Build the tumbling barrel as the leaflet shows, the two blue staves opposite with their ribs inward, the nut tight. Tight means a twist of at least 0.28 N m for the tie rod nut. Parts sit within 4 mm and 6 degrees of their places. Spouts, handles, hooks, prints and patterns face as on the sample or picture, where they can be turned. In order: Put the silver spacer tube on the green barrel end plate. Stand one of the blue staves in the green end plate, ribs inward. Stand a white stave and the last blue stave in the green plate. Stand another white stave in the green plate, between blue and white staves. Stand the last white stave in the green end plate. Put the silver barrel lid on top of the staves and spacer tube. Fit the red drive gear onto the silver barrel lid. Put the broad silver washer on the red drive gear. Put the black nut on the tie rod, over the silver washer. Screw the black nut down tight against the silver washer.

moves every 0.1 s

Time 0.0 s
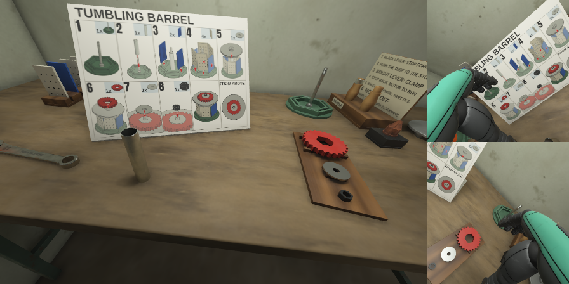C538 R577489301499600500483500599096t515488623i521606624m504606625r487607622l472604602e621510249 L466483314500600499518499402096t515512623i521394624m504394625r487393622l472396602e417484246 E490516

hold
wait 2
R500501500e502498497 L500501500e497497499
Re504496494 Le495494498
Re505495492 Le495492497
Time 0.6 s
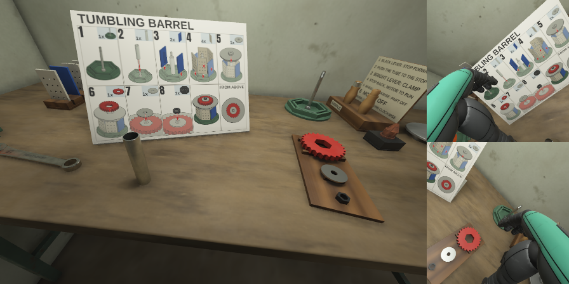C537 R577491303499600500483500598096t515488623i521606624m504606625r487607622l472604602e622511249 L466486315500600499518499402096t515512623i521394624m504394625r487393622l472396602e416485246 E490516

R500501500e505495492 Le495492497
Re505494491 L500501501e494491496
Re506492490 Le494489495
Re506491489 Le493488495
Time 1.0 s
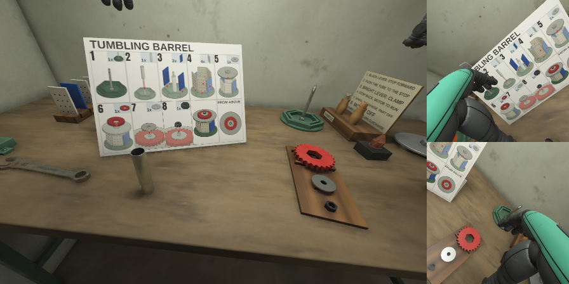C535 R576499306499600500482500598096t515488623i521606624m504606625r487607622l472604602e623515249 L465493319500600499518499402096t515512623i521394624m504394625r487393622l472396602e413488248 E490516

Re506490487 L500501500e493486494
Re506489486 Le493485494
R500501500e506489486 Le494485494
Re506488486 Le494485494
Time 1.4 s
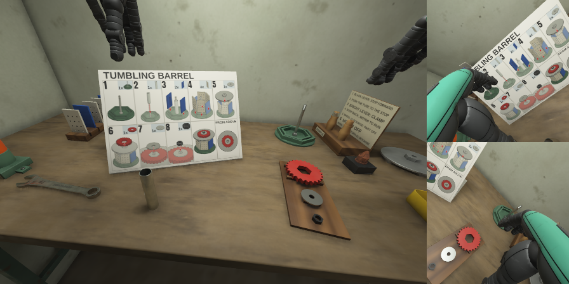C532 R575510312499600500482500598096t515488623i521606624m504606625r487607622l472604602e625523249 L464505324500600499518499402096t515512623i521394624m504394625r487393622l472396602e410493251 E490516

Re505487486 Le494484494
Re505486485 Le495483493
Re505487486 L500500499e496484494
Re504487488 Le496485494
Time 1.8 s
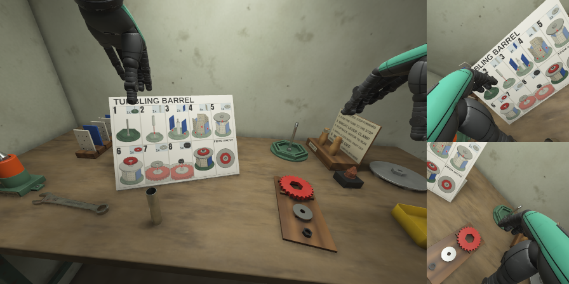C529 R574523318499600500482500598096t515488623i521606624m504606625r487607622l472604602e626529250 L463518331500600499518499402096t515512623i521394624m504394625r487393622l472396602e407499254 E490516

Re504487488 Le497485495
Re503487488 Le497485495
Re503486489 Le497485495
R500499499e503486489 L500499500e498485495
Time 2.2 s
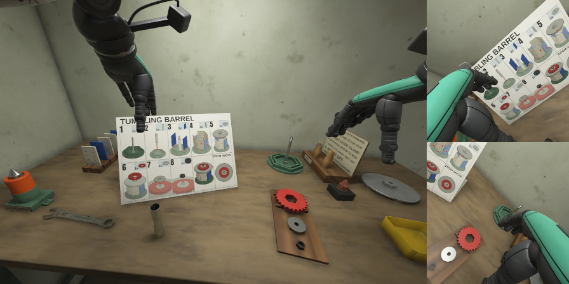C526 R573536324499600499482500598096t515488623i521606624m504606625r487607622l472604602e627536251 L462530336500600499519499402096t515512623i521394624m504394625r487393622l472396602e404505258 E490516

Re503486489 Le498485496
Re503485489 Le498485496
Re502484489 Le498484495
Re502486491 L500499499e498485496
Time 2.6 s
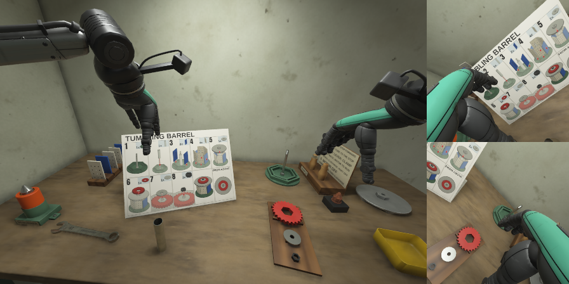C524 R572546329499600500482500598096t515488623i521606624m504606625r487607622l472604602e627539250 L461540341500600499519499402096t515512623i521394624m504394625r487393622l472396602e403508260 E490516

R500499500e502489493 Le499488497
Re501491495 Le499491498
Re501492495 Le499493498
hold
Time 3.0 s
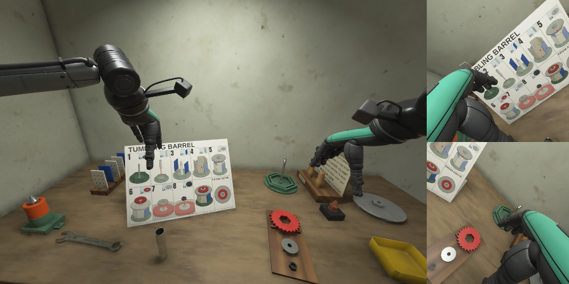C522 R571554332499600500482500598096t515488623i521606624m504606625r487607622l472604602e627543251 L460548344500600499519499402096t515512623i521394624m504394625r487393622l472396602e402512262 E490516

Re500496498 L500498500e500496499
Le500496499
hold
R500499499 L500500499
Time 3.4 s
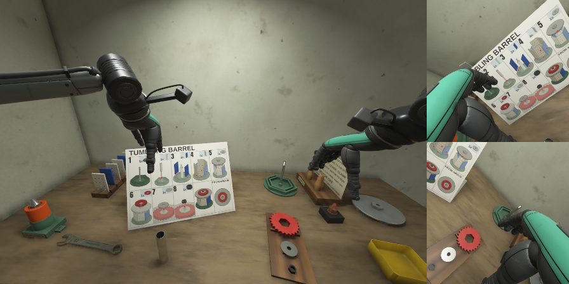C522 R571556333499600500482500598096t515488623i521606624m504606625r487607622l472604602e627544251 L460550345500600499519499402096t515512623i521394624m504394625r487393622l472396602e402513263 E490516

hold
hold
hold
E503507
E514528
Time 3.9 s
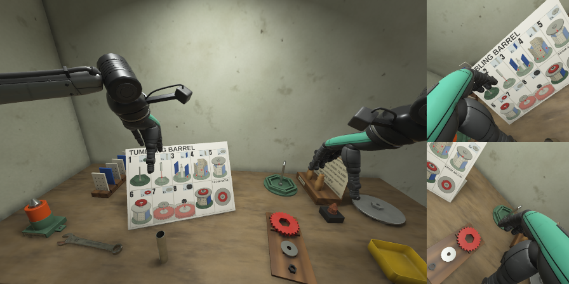C522 R571556333499600500482500598096t515488623i521606624m504606625r487607622l472604602e627544251 L460550345500600499519499402096t515512623i521394624m504394625r487393622l472396602e402512263 E491517

E527555
E535572
E534569
E522546
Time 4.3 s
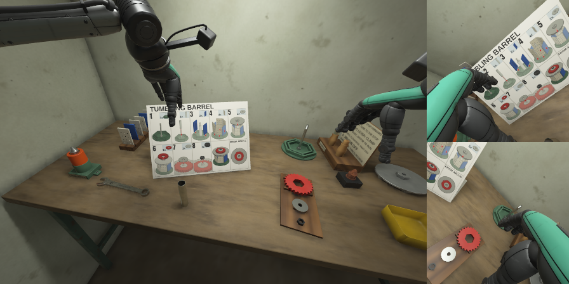C537 R584550324499600500494500600096t515488623i521606624m504606625r487607622l472604602e629538236 L475544350500600499506499400096t515512623i521394624m504394625r487393622l472396602e407506276 E498531

hold
hold
hold
hold
hold
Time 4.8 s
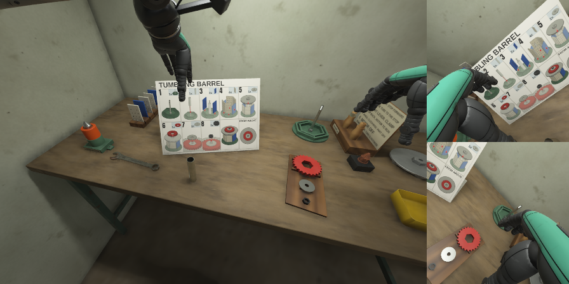C541 R588548322499600500498500600096t515488623i521606624m504606625r487607622l472604602e630536232 L480542351500600499503499400096t515512623i521394624m504394625r487393622l472396602e409504280 E500536

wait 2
Lr500502501
Li501500500m501500500r500525500l501510505
Li502500500m502500500r501555484l504540505
Li502500500r502559458l507562483
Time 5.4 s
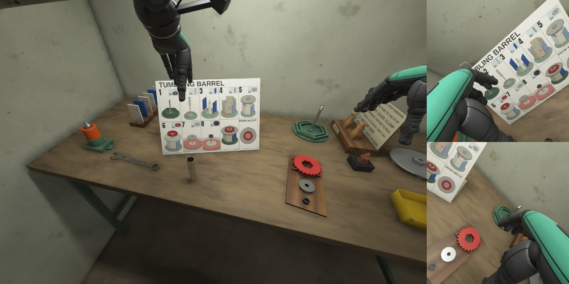C541 R588548322499600500498500600096t515488623i521606624m504606625r487607622l472604602e630536232 L480542351500600499503499400096t515512623i522395624m505394625r488437614l475424610e409504280 E500536

Lr502537446l506551456
Lr501512463l503523457
Lr501501485l500501476
Lr500499497l500499492
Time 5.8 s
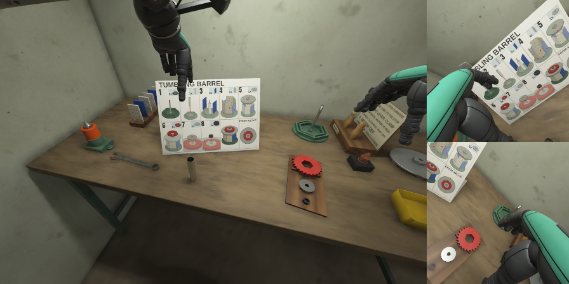C541 R588548322499600500498500600096t515488623i521606624m504606625r487607622l472604602e630536232 L480542351500600499503499400096t515512623i523394624m506394625r490460567l478461563e409504280 E500536

L500502499500501500500t500497501i501506501m500503500r500500498l500500496
L500513495500504500500t500491501i501512501m500509500r500500499
L500526490500508500500t500489501i500514501m500512500
L499537486500511500500t500489500i500512500m500512500
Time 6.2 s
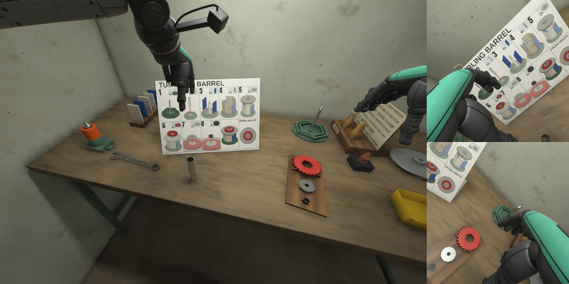C541 R588548322499600500498500600096t515488623i521606624m504606625r487607622l472604602e629536232 L480550349500600499494499400081t515502624i524408626m506404625r490460566l478461560e406507280 E500536

L499544483500512500500t500488500i500511500m500512500e480518494
L499547482500513500500t500487500i500511500m500512500e482518494
L500547482500514500500t500486500i500511500m500512500e483519494
L500546484500514499500t500488500i500510500m500512500e484520494
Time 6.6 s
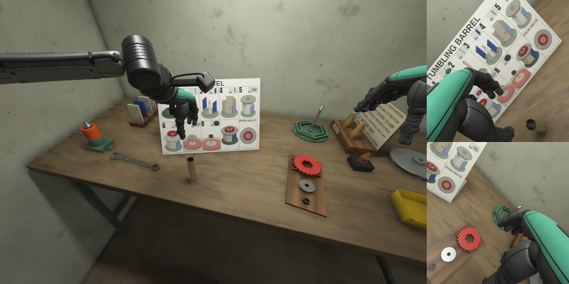C541 R588548322499600500498500600096t515488623i521606624m504606625r487607622l472604602e630536232 L480568342500600500477500403055t515489624i524421626m506417625r490460566l478461560e399515278 E500536

L500546486500513499500t500491500i500505500m500505500
L500543490t500498500i500503500m500505500
L500540494500502500500t500498500
L500531498i500503500l501500499
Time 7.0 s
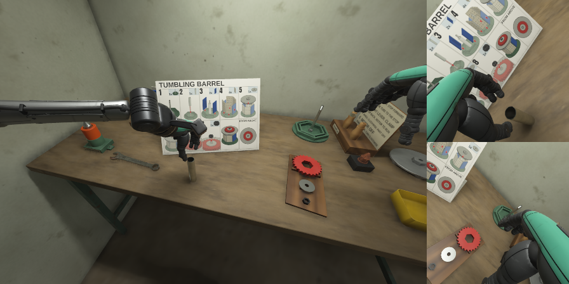C541 R588548322499600500498500600096t515488623i521606624m504606625r487607622l472604602e630536232 L480589337500600500465500406040t515481624i524427626m506426625r490460566l478461560e396524277 E500536

L500521500t500492499i500505499m500504499r500500498l501499498
L500511500t500499500i500501500m500501500r500500499l501500500e500502501
Li500498500r500500501e500497500
Lr500500501l500500501
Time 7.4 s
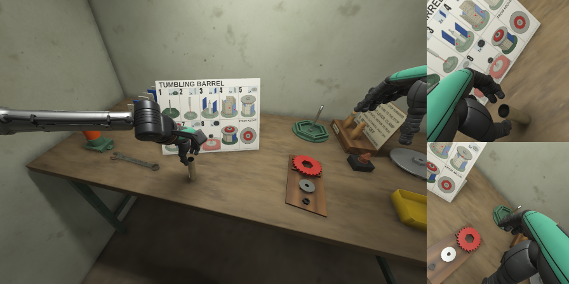C541 R588548322499600500498500600096t515488623i521606624m504606625r487607622l472604602e630536232 L480593337500600500465500406036t515479624i524428625m506427625r490460566l479461560e396526278 E500536

hold
L499502500
L499510502
L499518503
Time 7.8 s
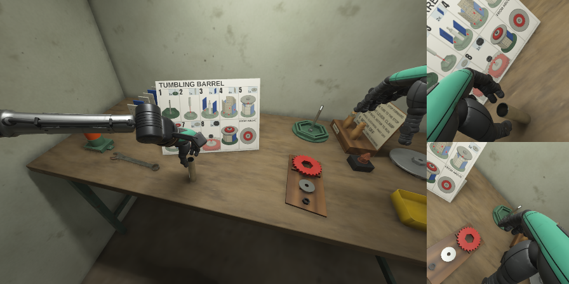C541 R588548322499600500498500600096t515488623i521606624m504606625r487607622l472604602e630536232 L480596338500600500465500406038t515480624i524427625m506427625r490460566l479461560e396527278 E500536

L499520502
L500517501
L500509500
hold
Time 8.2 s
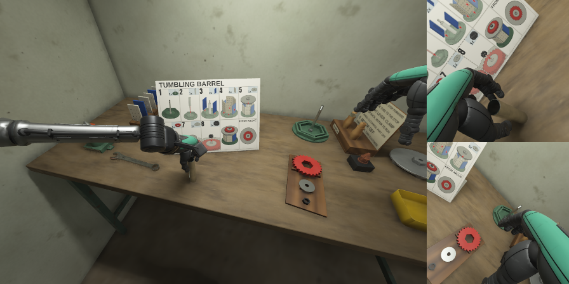C541 R588548322499600500498500600096t515488623i521606624m504606625r487607622l472604602e630536232 L480602338500600500465500406038t515480624i524427625m506427625r490460566l479461560e397530279 E500536

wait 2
Lt500499500i500501500m501500500
Lt500494500i500505500m501505500
Lm500505500
Lt500495500i500505500m500505500
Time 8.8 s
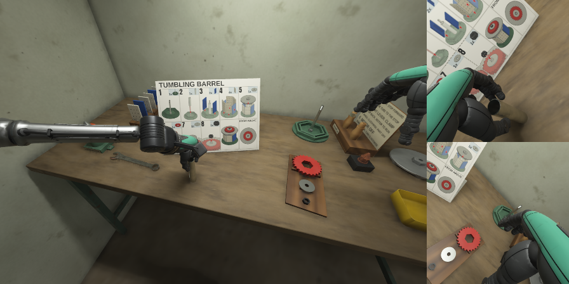C541 R588548322499600500498500600096t515488623i521606624m504606625r487607622l472604602e630536232 L480602338500600500465500406028t515475624i524431625m506432625r490460566l479461560e397530279 E500536

Lt500496500i500505500m500505500
Lt500496500i500505500m500505500
Lt500496500i500505500m500505500
Lt500498500i500506500m500505500
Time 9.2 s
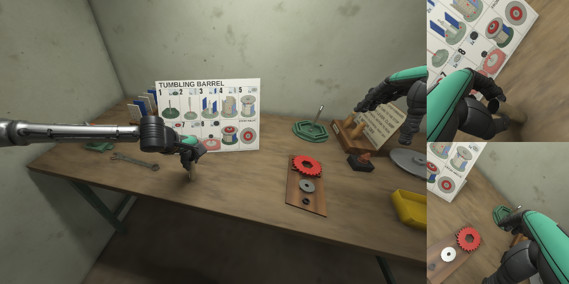C541 R588548322499600500498500600096t515488623i521606624m504606625r487607622l472604602e630536232 L480602338500600500465500406020t515472625i524436626m506437626r490460566l479461560e397530279 E500536

L500500500t500501500i500501500m500505500
Lt500494498i499502499m500501499
Lt501488497i499503498m500502498r500500497l500500498
Lt501484495i499506498m500504497l501500497
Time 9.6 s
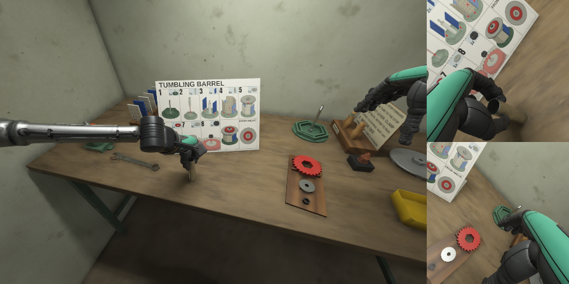C541 R588548322499600500498500600096t515488623i521606624m504606625r487607622l472604602e630536232 L480602338500600500465500406019t515471624i524437625m507438625r490460564l479461559e397530279 E500536

Lt501486496r500500497
L500493500i499507498m499506498r500500497l501499497
L500483500t501488497r500500497
L500473500r500500497l500500498
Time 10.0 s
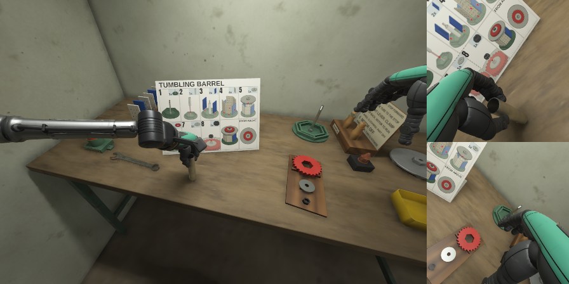C541 R588548322499600500498500600096t515488623i521606624m504606625r487607622l472604602e630536232 L480599338500600500465500406018t515470624i524437625m506438625r490460561l479460555e396529279 E500536

L500468499r500500497l500500498e497484495
L499469500
L499474500r500499497l500499498
L500483500
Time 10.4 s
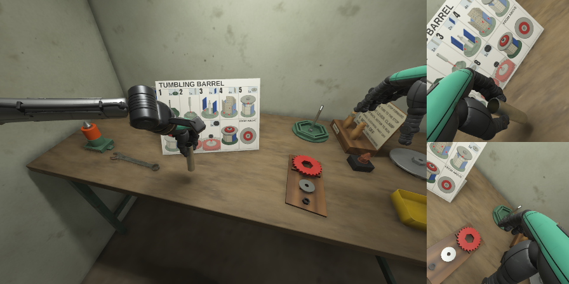C541 R588548322499600500498500600096t515488623i521606624m504606625r487607622l472604602e630536232 L480585338500600500465500406018t515470624i524437625m506438625r490459558l479460553e395523277 E500536

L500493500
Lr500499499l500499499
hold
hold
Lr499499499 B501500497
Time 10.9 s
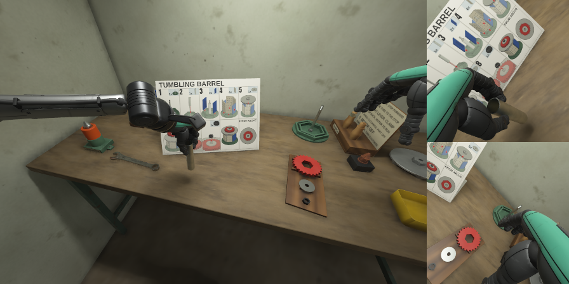C541 R588548322499600500498500600096t515488623i521606624m504606625r487607622l472604602e630536232 L480584338500600500465500406018t515470624i524437625m506438625r490458557l478458552e395523277 E500536

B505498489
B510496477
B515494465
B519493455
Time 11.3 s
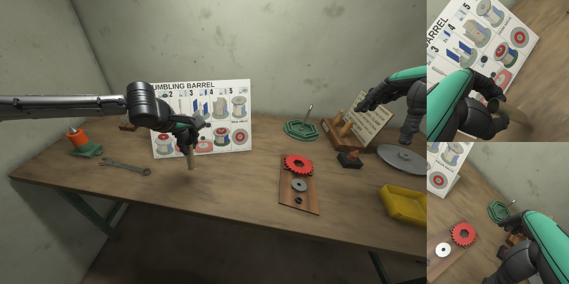C541 R588547322499600500498500600096t515488623i521606624m504606625r487607622l472604602e630536232 L480584338501600500465500406017t515470624i524437625m506439625r490458556l478458551e396523277 E500536

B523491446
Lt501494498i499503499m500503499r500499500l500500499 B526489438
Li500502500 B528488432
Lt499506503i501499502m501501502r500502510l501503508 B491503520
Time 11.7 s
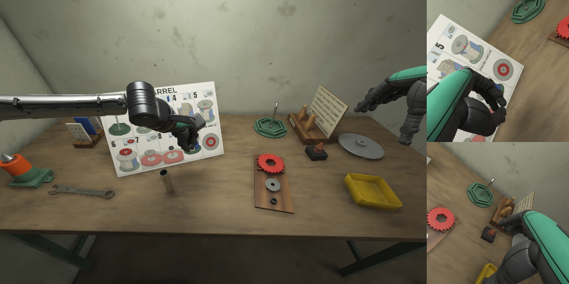C541 R588548322499600500498500600096t515488623i521606624m504606625r487607622l472604602e630536232 L480584338500600500465500406000t516457621i523444623m506444623r490457556l478458551e396523277 E500536

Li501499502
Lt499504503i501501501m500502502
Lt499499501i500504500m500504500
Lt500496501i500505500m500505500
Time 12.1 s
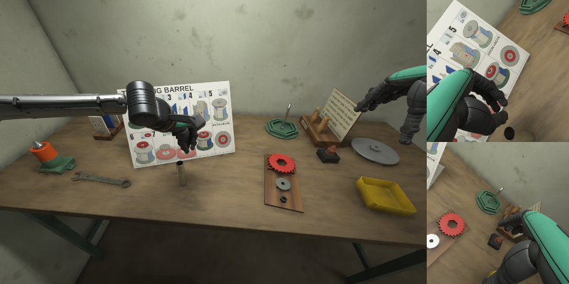C541 R588546322500600500498499600096t515488623i521606624m504606625r487607622l472604602e632536234 L480584339501600500465501406004t515463624i524444625m506445625r490460566l479461559e397523278 E500536

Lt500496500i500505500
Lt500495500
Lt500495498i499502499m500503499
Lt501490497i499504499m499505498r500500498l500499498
